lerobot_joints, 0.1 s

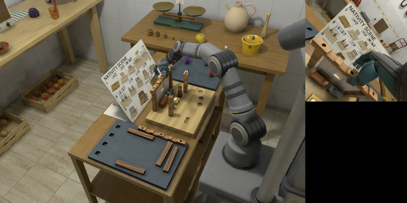R joints 33 35 -5 78 36 39 -59, 553 -278 204, 1 -4 -100, 100 -1 1, 36, tips 12 15 105, 18 64 105, 3 64 105. Torso joints 526. Base. Camera 36 748 1052, 37 -65 -67, -89 -46 -5
{"j1.pos": 32.7, "j2.pos": 35.1, "j3.pos": -5.0, "j4.pos": 78.1, "j5.pos": 36.0, "j6.pos": 39.3, "j7.pos": -58.8, "grip.pos": 45, "thumb_x.pos": 12.3, "thumb_y.pos": 14.9, "thumb_z.pos": 104.6, "index_x.pos": 18.2, "index_y.pos": 64.0, "index_z.pos": 105.1, "middle_x.pos": 3.0, "middle_y.pos": 63.9, "middle_z.pos": 105.0, "t1.pos": 525.9, "forward.pos": 0.0, "left.pos": 0.0, "turn_left.pos": 0.0}

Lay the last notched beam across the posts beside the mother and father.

{"j1.pos": 34.0, "j2.pos": 31.9, "j3.pos": -3.2, "j4.pos": 77.5, "j5.pos": 35.3, "j6.pos": 45.3, "j7.pos": -63.9, "grip.pos": 45, "thumb_x.pos": 12.5, "thumb_y.pos": 15.0, "thumb_z.pos": 104.6, "index_x.pos": 18.1, "index_y.pos": 64.8, "index_z.pos": 105.9, "middle_x.pos": 3.0, "middle_y.pos": 63.9, "middle_z.pos": 105.0, "t1.pos": 525.9, "forward.pos": 0.0, "left.pos": 0.2, "turn_left.pos": 0.0}
